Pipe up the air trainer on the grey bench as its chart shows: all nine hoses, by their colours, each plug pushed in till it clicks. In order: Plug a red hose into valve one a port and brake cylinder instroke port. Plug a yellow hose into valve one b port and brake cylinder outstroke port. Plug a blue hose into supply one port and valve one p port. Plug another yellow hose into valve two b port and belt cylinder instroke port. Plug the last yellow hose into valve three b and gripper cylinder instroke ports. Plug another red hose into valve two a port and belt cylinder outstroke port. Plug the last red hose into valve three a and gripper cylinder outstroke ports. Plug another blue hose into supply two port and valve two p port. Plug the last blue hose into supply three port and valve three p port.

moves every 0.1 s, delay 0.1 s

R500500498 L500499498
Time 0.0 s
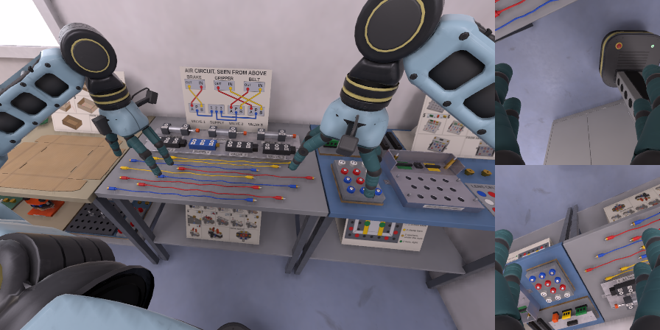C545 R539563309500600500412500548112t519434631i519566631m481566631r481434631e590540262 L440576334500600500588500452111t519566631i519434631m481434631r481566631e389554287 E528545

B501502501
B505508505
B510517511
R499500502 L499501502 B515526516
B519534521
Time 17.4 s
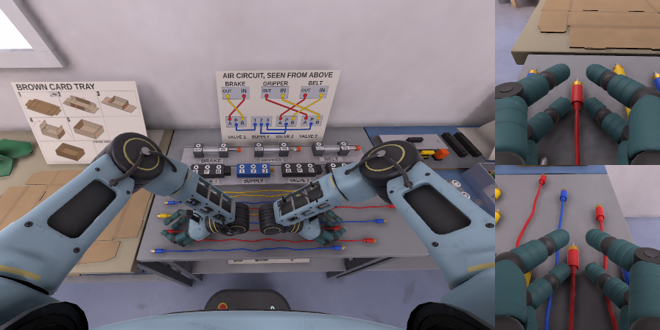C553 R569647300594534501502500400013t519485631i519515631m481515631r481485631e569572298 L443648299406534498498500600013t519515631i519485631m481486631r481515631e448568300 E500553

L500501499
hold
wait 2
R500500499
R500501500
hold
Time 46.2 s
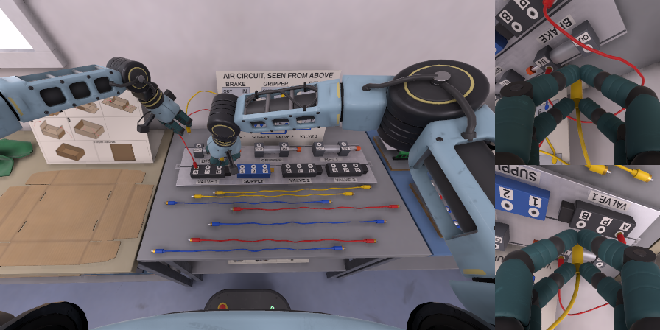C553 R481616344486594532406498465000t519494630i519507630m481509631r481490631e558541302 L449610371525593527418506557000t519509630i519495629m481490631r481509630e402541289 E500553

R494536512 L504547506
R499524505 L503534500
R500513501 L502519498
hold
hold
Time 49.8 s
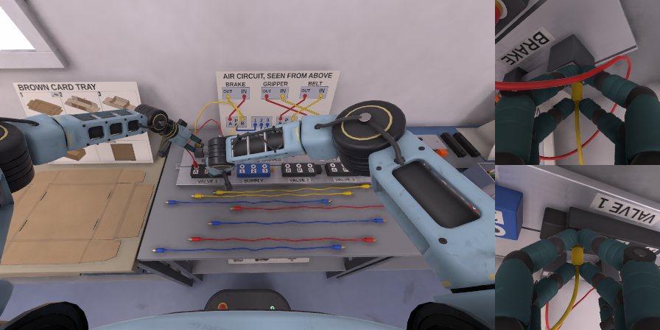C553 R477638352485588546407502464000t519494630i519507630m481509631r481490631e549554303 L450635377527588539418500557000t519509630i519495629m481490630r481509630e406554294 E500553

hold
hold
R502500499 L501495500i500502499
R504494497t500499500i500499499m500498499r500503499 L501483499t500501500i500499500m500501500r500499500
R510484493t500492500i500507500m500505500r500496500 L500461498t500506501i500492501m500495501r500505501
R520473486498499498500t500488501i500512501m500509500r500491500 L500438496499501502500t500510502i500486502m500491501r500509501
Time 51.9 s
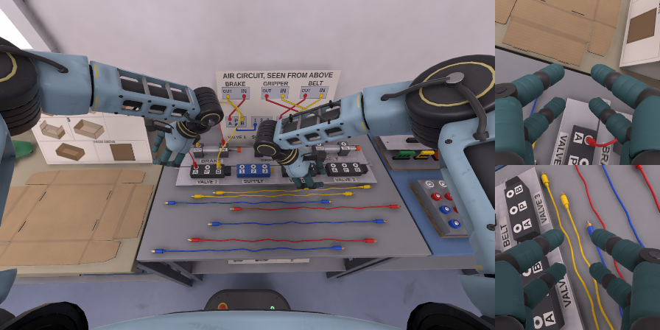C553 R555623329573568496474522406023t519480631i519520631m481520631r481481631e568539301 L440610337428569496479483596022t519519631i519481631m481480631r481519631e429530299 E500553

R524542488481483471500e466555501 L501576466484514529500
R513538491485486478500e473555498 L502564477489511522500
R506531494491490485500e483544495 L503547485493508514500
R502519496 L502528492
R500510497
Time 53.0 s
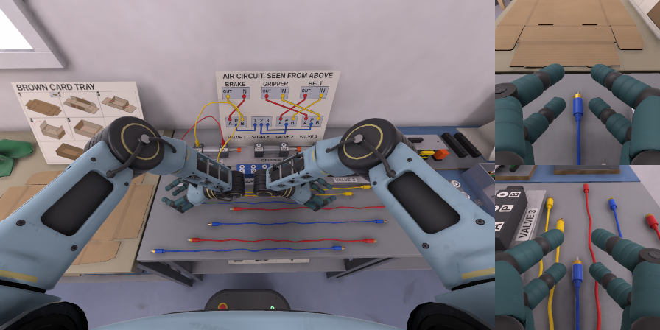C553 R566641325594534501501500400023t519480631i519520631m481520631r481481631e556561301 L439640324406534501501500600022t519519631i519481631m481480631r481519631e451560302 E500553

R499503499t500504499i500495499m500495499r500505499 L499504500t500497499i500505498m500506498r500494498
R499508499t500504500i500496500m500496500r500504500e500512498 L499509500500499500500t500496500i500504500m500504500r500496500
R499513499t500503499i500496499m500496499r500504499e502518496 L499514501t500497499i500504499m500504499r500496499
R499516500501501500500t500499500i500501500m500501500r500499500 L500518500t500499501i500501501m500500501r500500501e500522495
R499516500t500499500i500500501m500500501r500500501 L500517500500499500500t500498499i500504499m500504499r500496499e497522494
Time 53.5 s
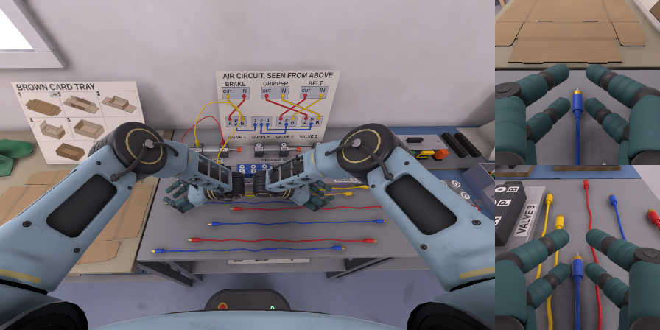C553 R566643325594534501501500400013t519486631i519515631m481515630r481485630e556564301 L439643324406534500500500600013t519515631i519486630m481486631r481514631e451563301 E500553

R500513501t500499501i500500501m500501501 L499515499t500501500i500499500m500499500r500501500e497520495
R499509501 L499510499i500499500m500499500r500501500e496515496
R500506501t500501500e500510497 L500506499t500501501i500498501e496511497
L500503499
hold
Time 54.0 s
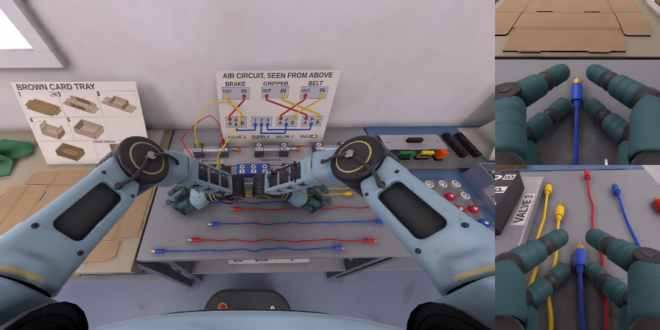C553 R565648325594534500500500400014t519485631i519515632m481516631r481485631e555570299 L439648324406534499499500600014t519515631i519485631m481486631r481514631e450570300 E500553

hold
Rt500505500i500494500m500494500r500506500 Lt500495500i500505500m500504501r500496501
R500500500
Rt500505500i500494500m500494500r500506500 Lt500494500i500505500m500504500
Rt500505500i500494499m500494499r500506499 Lt500494500i500505500m500507500r500493500
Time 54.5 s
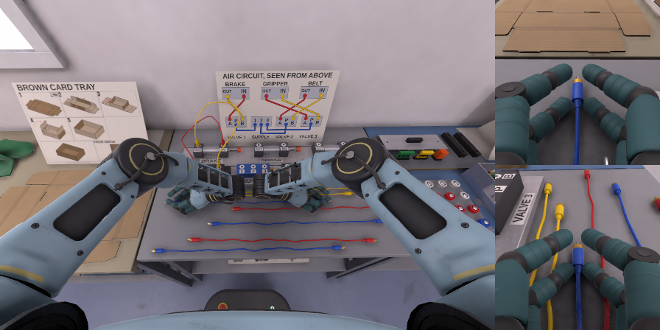C553 R565648326594534500500500400005t519489631i519510632m481512632r481489632e555571300 L439648325406534500499500600006t519511631i519489631m481487632r481514632e449571300 E500553

Rt500505500i500494499m500496499r500504499 Lt500494500i500505500m500507499r500493499
Rt500505500i500494499m500498499r500501499 Li500505500m500507499r500492499
Rt500502499i500496499m500494498r500505498 Lt500498499i500503499m500505498r500494498
Rt500502498i500495497m500492497r500507497 Lt500497498i500505497m500507497r500491496
Lm500506497r500492496
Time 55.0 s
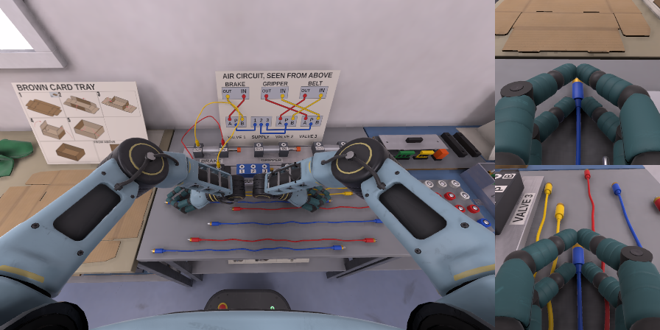C553 R565648326594534500500500400000t519493631i519506632m481511632r481491631e555571300 L439648325406534500500500600000t519506631i519492632m481491632r481512633e450571300 E500553

Rr500506498
Rt500503499i500495498m500491497r500507498 L499502498499500499500t500498499i500504498
hold
Rr500507497
R500499499 L499500498
R500491499 L499493498
R500480499501500501500 L500482498500500498500
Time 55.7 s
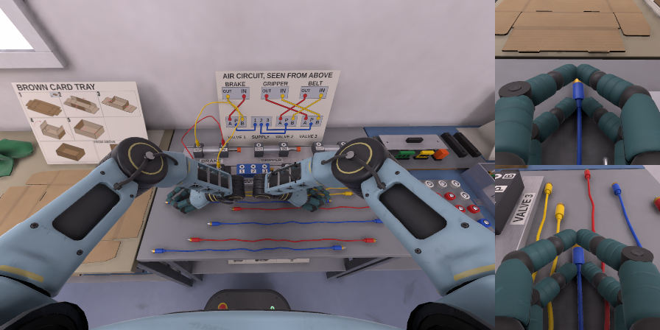C553 R565648326594534500500500400000t519493631i519506631m481511632r481492631e555571299 L439648325406534500500500600000t519506631i519493631m481492631r481512632e449570300 E500553

R498461496504500508500 L502462496504500492500t500497499i500505498m500506498r500491497
R496444492507501517500 L504444492507499483500
R493434488509503526500 L507433488510496474500r500492497
R489432485509506532500e562430493 L511431486510493468500m500507497r500492497
R486436483508511534500e563439483 L513435485509488466500
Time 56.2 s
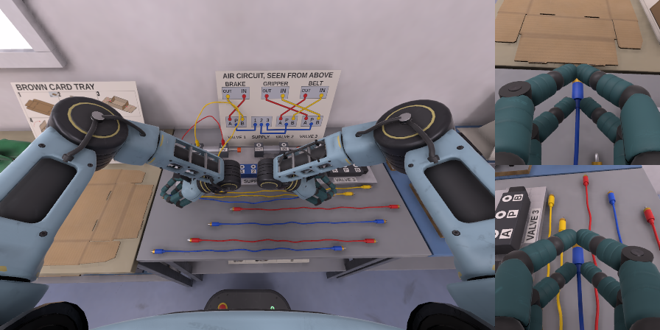C553 R564631323585552503499507400000t519493631i519506631m481510632r481491631e567554302 L441631322415552502498493600000t519505631i519493631m481491632r481510632e438553303 E500553

R483442483507515535500 L513441484508484465500
R480449484506520533500 L512449485507480467500
R478455486506523531500 L510455486507476468500
R476461486506527529500 L509462487507473471500
R475467487506529527500 L508467488507470473500
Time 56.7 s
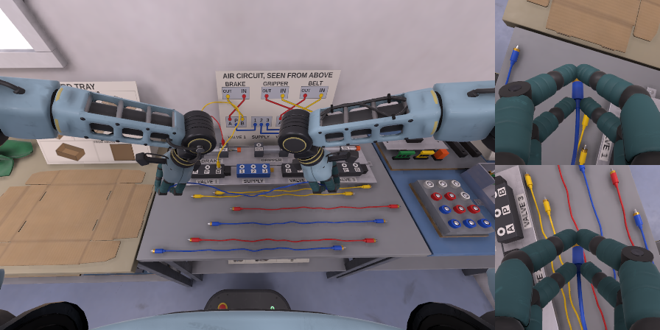C553 R556610317553585495472512405000t519493631i519506631m481510632r481492631e590535294 L446611317448585494470488595000t519505631i519493631m481491631r481510632e413533295 E500553

R473472488508531526500 L508472489508469475500
R472477490509531524500e523496483 L508476491509468477500
R471481492509532523500e519497485 L507480492510467478500
R469484494509533522500 L507484494509466479500
R464488499507534522500 L509489499508466479500
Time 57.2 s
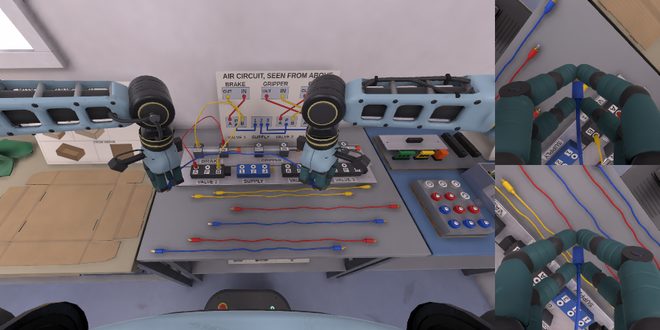C553 R544601313518598491433506426000t519493631i519506631m481510632r481492631e601533286 L450601313483598491430494572000t519505631i519493631m481491631r481510632e396532282 E500553

R459492505506534521500 L511493506507466480500
R453497515507532520500 L513496517507468481500e488506486
R448501526509528518500 L514500527509473483500
R445507538513519514500e471501521 L514507539513481488500
R443514546517510509500 L513515548517490493500
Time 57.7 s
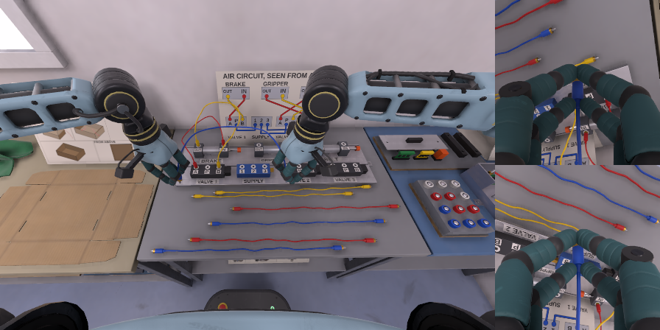C553 R526599319490600501408491461000t519493631i519506631m481510632r481492631e602534287 L456599319511599501407510536000t519505631i519493631m481491631r481510632e388535274 E500553

R445525551520504505500 L513525552520496498500
R448534553522502503500 L512535553521499500500
R453543552522501502500 L512543552522500500500
R458549549521500502500e452523520 L512549549521501500500
R469553541517500501500 L509554542517501500500e520520523
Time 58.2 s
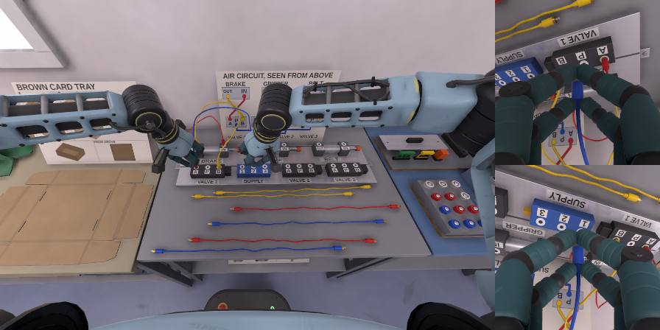C553 R505611340486595526406496465000t519493631i519506631m481510632r481492631e584537297 L461611340514596526405505531000t519505631i519493631m481491631r481510632e393538281 E500553

R480554532513499501500 L507554532513501500500
R490545520509499501500 L504545519
R496532509 L503532508505501501500
R499518503503500501500 L502518502
hold
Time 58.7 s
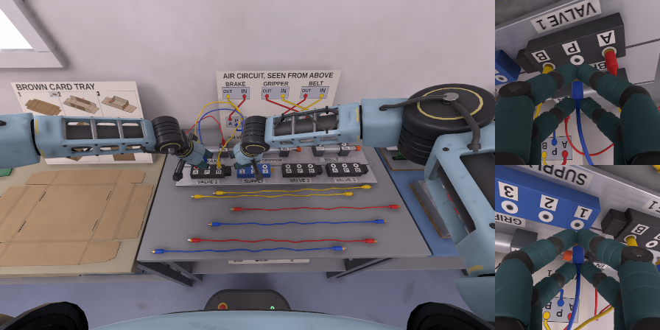C553 R499629351485591539407500464000t519493631i519506631m481510632r481492631e572547301 L463629351514591539405501532000t519505631i519493631m481491631r481510632e400545288 E500553

hold
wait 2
R501500499
hold
hold
R502503498502500501500 L501503498501500500500
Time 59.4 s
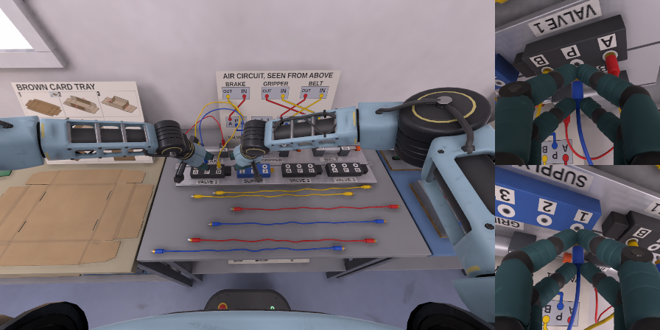C553 R498630351485591540407500464000t519493631i519506631m481510632r481492631e571549302 L463631351514591539406500533000t519505631i519493631m481491631r481510632e400547289 E500553

R502507498504500502500 L501506498502500500500
R502510498505500503500 L501508497503500501500
R502511498505500503500 L501509497503500501500
R501511498 L501509497
R501510499 L501509498
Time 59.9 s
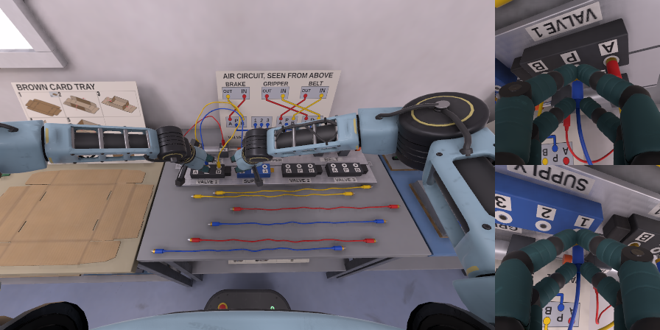C553 R499633351482588544407499464000t519493631i519506631m481510632r481492631e572550301 L463633351513590542406498533000t519505631i519493631m481491631r481510632e400548289 E500553

R501508499501500501500 L501508499e501510500
R501506499 L500506499e499511499
L500505499
hold
R501503500
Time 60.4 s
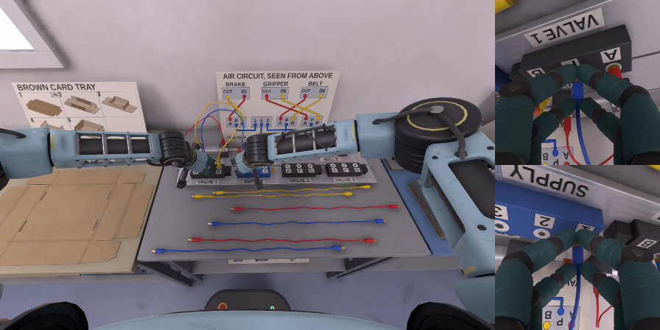C553 R499636351481587545407499464000t519493631i519506631m481510632r481492631e573552302 L463636351513589543406498533000t519505631i519493631m481491631r481510631e400551289 E500553

L500502500
hold
hold
R501504499 L500504499
R501506499 L500505499
R501508499 L500507500
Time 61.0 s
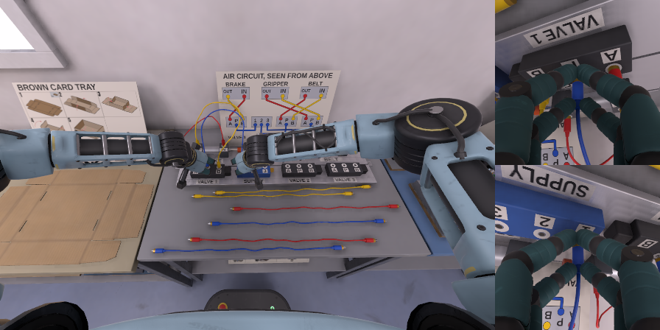C553 R499636351481587546407499464000t519493631i519506631m481510632r481492631e572553302 L463636351513589543406498533000t519505631i519493631m481491631r481510631e400552289 E500553

R501509499 L500508500
R501510500 L500510500
R500511501 L500510500499500501500
R500510501 L500510500
hold
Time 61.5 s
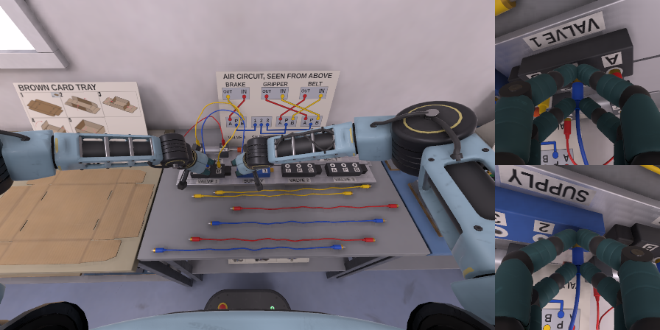C553 R499638352481587546407499464000t519493631i519506631m481510631r481492631e572554303 L463638352513589544406498533000t519505631i519493631m481491631r481509631e400553290 E500553

hold
hold
R502499498m500493498 L499498498m500506498r500493498
R505490495498500498500t500498499i500501499m500498498r500501499e504489500 L497489495498500501500t500502499i500500499m500501499r500498499
R512476489496497495500t500491500i500509500m500506499r500493500e510477499 L490476488496502504500t500510500i500492500m500493500r500505500e495494496
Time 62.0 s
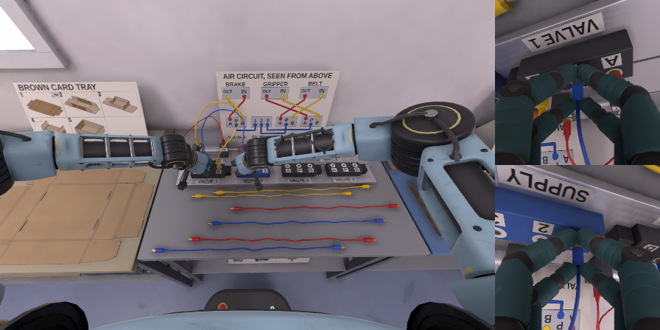C553 R499638352481587546407499464000t519493631i519506631m481510632r481492631e572554302 L463637351513589543406497533000t519506631i519493631m481491631r481510631e400553290 E500553

R521464482493494490500t500488500i500513500m500509499r500489500 L482464481493506509500t500513500i500488500m500490500r500509500
R529459478489490482500i500512501m500510500 L475459476488510516500t500511501i500489501m500490501e493468492
R534462477484486475500m500506500 L470463476483515523500m500494500r500507500
R537468480480482470500 L466469480479517528500r500503500
R539474483478481468500m500501500 L464474483477518530500t500501500
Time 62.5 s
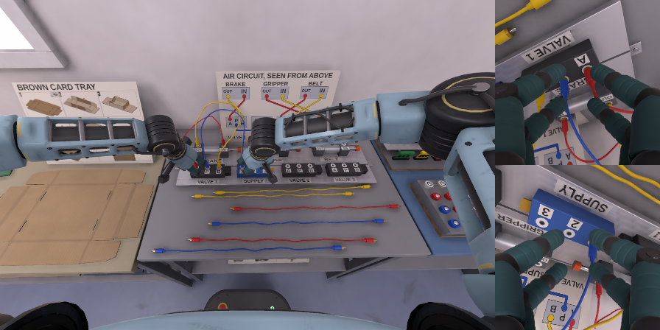C553 R509625345495594534412512453021t519481631i519518631m481519631r481481631e576543301 L454625344500595531412486544021t519519631i519481631m481481631r481519631e396545286 E500553

R539479484477480467500 L462479484476519530500
R540483484478481467500 L462483483476519531500
R540488484478481467500 L462488484477519531500
R540493485478481467500 L463493484477519531500
R538499486478481466500e469505504 L464499486477519531500
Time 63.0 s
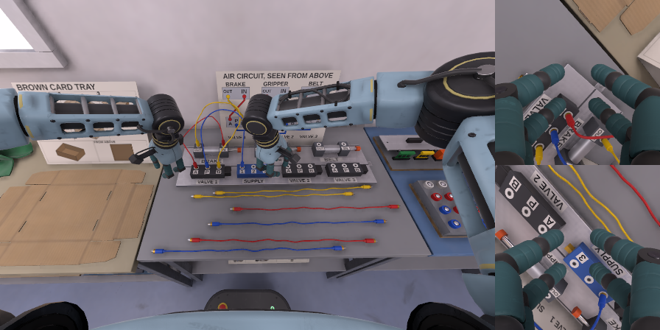C553 R525618338532594509438528427022t519480631i519519631m481520631r481481631e572537301 L438618337465593506436472572022t519520631i519481631m481481631r481519631e402538289 E500553

R536504487478481466500e466509504 L465505486477519531500
R533510488478480466500 L468511487477519532500
R530516487478480466500 L471516487478519532500
R525523487479480467500 L476523487478519531500
R521530487479481467500 L481529487478519531500
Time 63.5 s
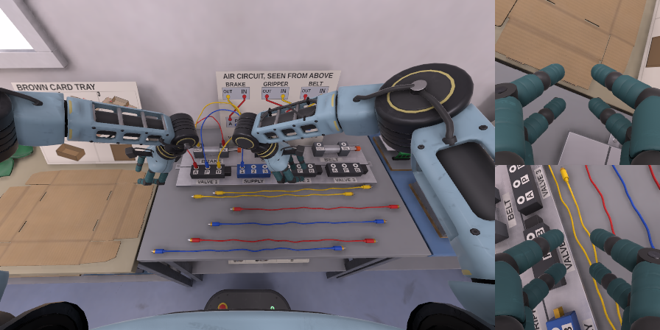C553 R540622333570571497473523406022t519480631i519519631m481520631r481481631e560541302 L424622331429570494469477592022t519520631i519481631m481481631r481519631e412539295 E500553

R515536489480481468500 L487536488478518530500
R509540491482482470500e459562488 L492540490480517527500
R504537493486486478500e471558486 L497537493485514521500
R501530494491491485500e481549486 L500530495491510514500
R500519496e490532490 L501519497
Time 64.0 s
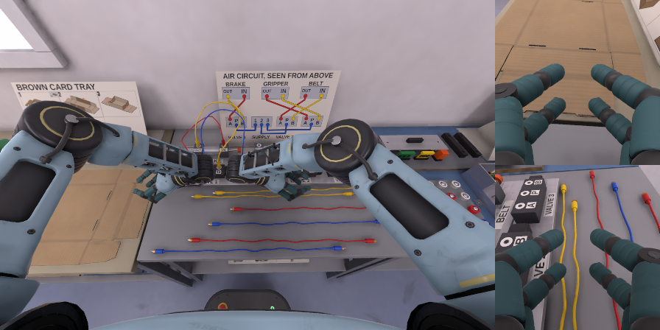C553 R545635330592539502501503400022t519480631i519519631m481520631r481481631e545561300 L419635328408538497496498600022t519520631i519481631m481481631r481519631e428554301 E500553

R500510497498497496500 L501509498498503503500
L501503499499501501500
hold
hold
hold
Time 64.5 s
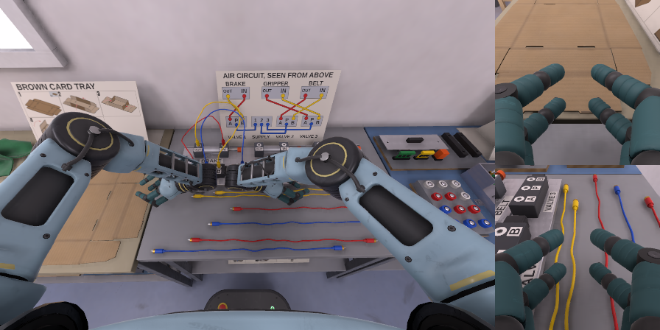C553 R545638329594534504504500400022t519480631i519519631m481520631r481481631e542568297 L419638328406534499499500600022t519520631i519481631m481481631r481519631e432559302 E500553

hold
hold
L500500499
L499500499
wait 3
B500499500
B500492501
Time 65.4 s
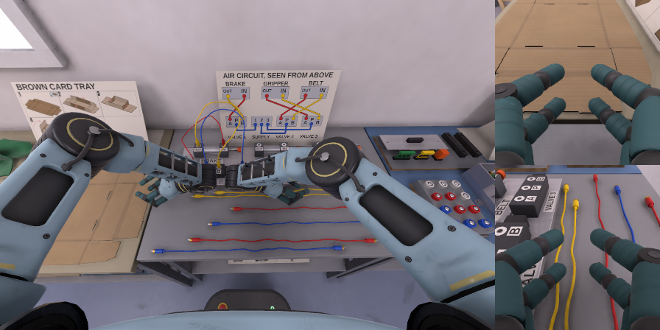C553 R545638329594534504504500400022t519480631i519519631m481520631r481481631e542568297 L419639328406534499499500600022t519520631i519481631m481481631r481519631e432559302 E500553

B501478502
B501464502
B501452503
B502445503
B502442504
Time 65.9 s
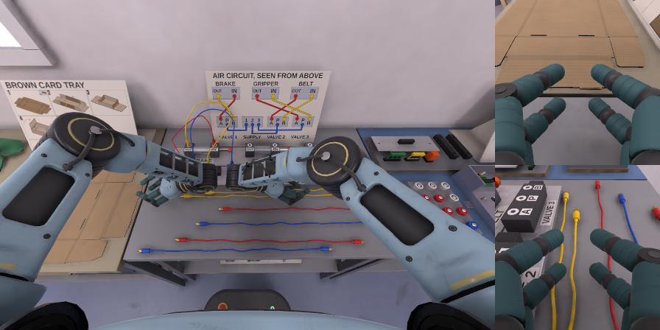C553 R546638329594534504504500400022t519480631i519519631m481520631r481481631e544568298 L420639328406535499499500600022t519520631i519481631m481481631r481519631e434559302 E500553

B501446504
B501453503
B501465502
B501479502
hold
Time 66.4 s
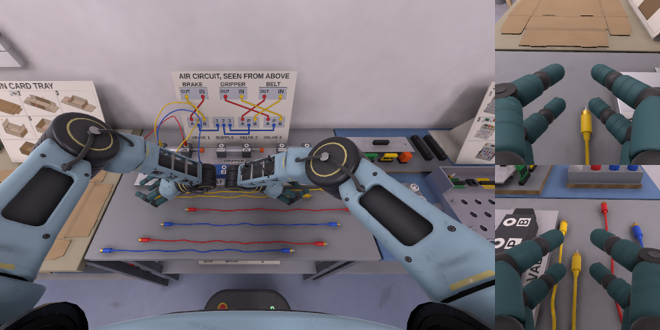C553 R544638329594534504504500400022t519480631i519519631m481520631r481481631e541568298 L418638328406534499499500600022t519520631i519481631m481481631r481519631e430559302 E500553

hold
hold
hold
hold
R505503499500501500500t500503500i500496499m500497500r500503500 L506501502t500496500i500504500m500503500r500496500
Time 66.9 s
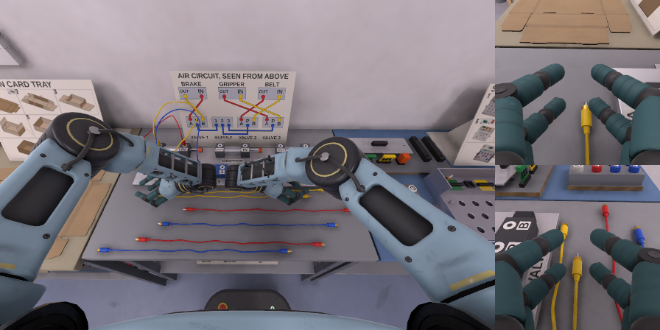C553 R546638329594534504504500400022t519480631i519519631m481520631r481481631e543568297 L419639328406535499499500600022t519520631i519481631m481481631r481519631e433559302 E500553

R506506500500502500500t500504500i500496499m500496500r500504500 L508506504500501500500t500497499i500504499m500503499r500496499
R507513500500503501500i500496500e503518495 L509514506t500496499i500507498m500506499r500494498e509518499
R508519500500504501500i500496499m500497499r500503499e502525491 L509519505500502501500t500499500i500502500m500501500r500498500e509526497
R507521499t500503499i500494498m500495498r500505498e500527490 L507520502t500497499i500505499m500504499r500495499
R505519497500502500500t500501500i500498500m500498500r500502500e497523489 L505518499t500499500i500501500m500501500r500500501
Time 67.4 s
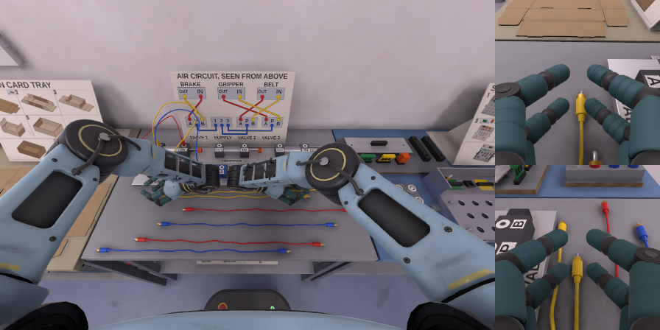C553 R547642330594534501501500400014t519484631i519515631m481516631r481484631e543572296 L421642330406534500500501600013t519516631i519486630m481485630r481514630e434563301 E500553

R502514495t500503499i500497499m500496499r500504499 L502513495t500497499i500504499m500504499r500496499
R501509494t500498500i500503501m500503501r500497501 L500509493t500500501i500501500m500501500r500499500
R500505495t500499501i500503501m500502501r500498501 L500505493t500501501i500497501m500499501r500502501
R501504495 L500503494
Li500497501
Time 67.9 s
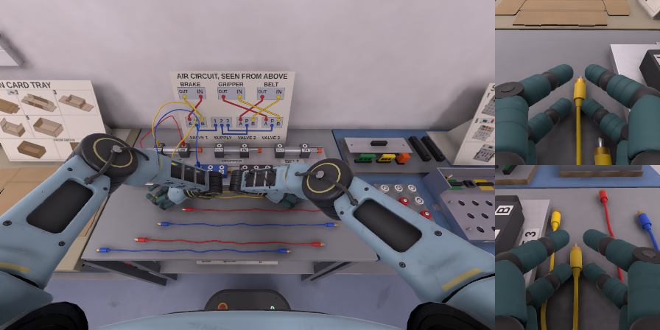C553 R548648329594534499499500400012t519485630i519513630m481515630r481486630e542579293 L422648329406533501501500600010t519514631i519488630m481487630r481512630e436569300 E500553

hold
Lr500501500
Rt500505500i500496501m500496501r500504501 Lt500495500i500505500m500504500r500495500
Ri500496500r500504500
Rt500505500i500495500m500496500r500505500 Lt500495500i500505500m500504500
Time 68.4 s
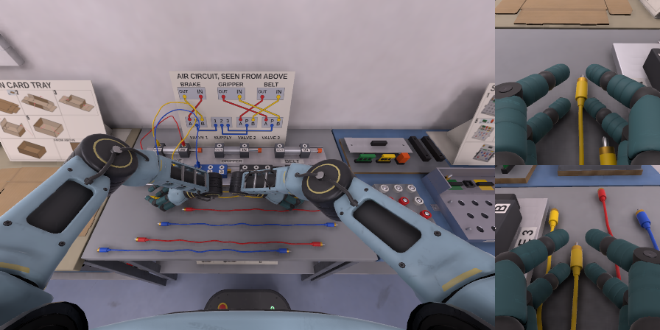C553 R548648328594534499499500400012t519486631i519514631m481514631r481485631e542579293 L422648328406533501501500600012t519514631i519486631m481486631r481515631e436569300 E500553

Rt500506500i500494500m500494500r500506500 Lt500495500i500505500m500504500r500494499
Rt500505500i500495500m500494500r500502500 Lt500495500i500505500m500504500r500493499
Rt500505500i500495500m500499499r500501499 Lt500495500i500505500m500504500
Rt500502499i500497499m500495498r500506498 Lt500499499i500502499m500501499r500497498
Rt500503498i500495497m500492496r500509496 Lt500495498i500507497m500507497r500492497
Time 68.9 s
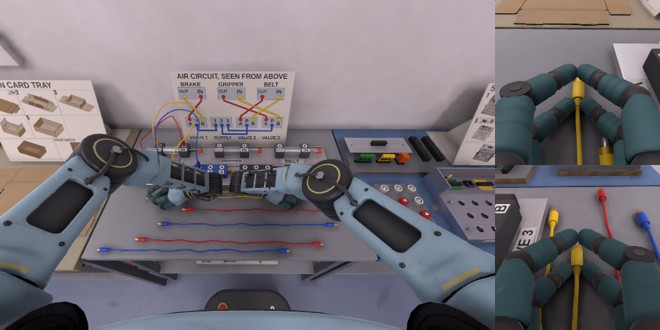C553 R548648328594534499499500400000t519494632i519508632m481512632r481487632e542579294 L422648328406533501501500600000t519507632i519493631m481491631r481510632e436569300 E500553

Rt500502498i500496497m500493497r500508497 Lr500491497
Lr500491497
Rm500495498
hold
hold
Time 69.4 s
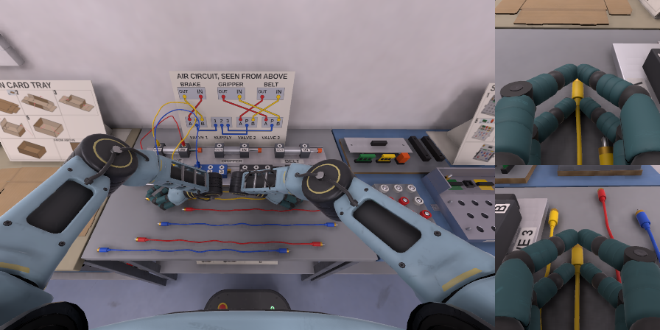C553 R548648328594534499499500400000t519494630i519507630m481510631r481490631e542579294 L422648328406533501501500600000t519506631i519493631m481491631r481510632e436569300 E500553

R500491499 L501492498
R500480498501500502500 L501481497501500498500
R499461495504500509500 L502460495504500491500m500507498
R497443490507501518500e548436528 L505443490507499483500
R493432484509504527500e553417524 L508433485509496474500
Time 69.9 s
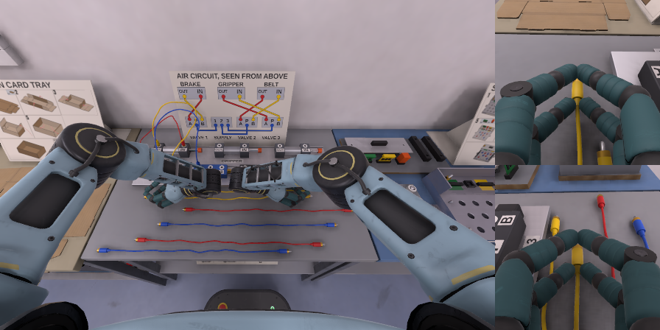C553 R547641327592539501500502400000t519494630i519507630m481510631r481490631e547574296 L422641327408538502502498600000t519506631i519493631m481491631r481509632e432564301 E500553

R491429479509508532500e557414512 L512430481510493468500e456453488
R490434476508512534500e560427501 L516435480509488465500e436445468
R492440475507517535500e563445491 L521441480508484464500
R496448477506521534500 L527448481507479465500
R500455479505525532500 L533455482507476468500
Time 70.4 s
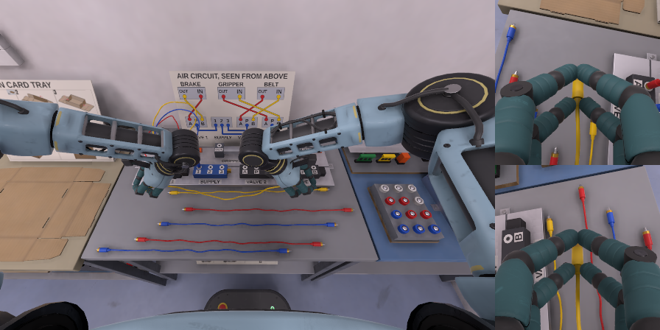C553 R543615319563578497481512403000t519494630i519507630m481510631r481490631e576540300 L430615319437577498482488598000t519506631i519493631m481491631r481509632e404537290 E500553

R504461481506527530500 L538461484507473471500
R507467484506529527500 L541467485507471473500
R509472486507531525500i500496498m500494498r500506498 L544472487508469474500
R511477489508532524500 L546476489509468476500
R512481491509533523500 L549481492509466477500
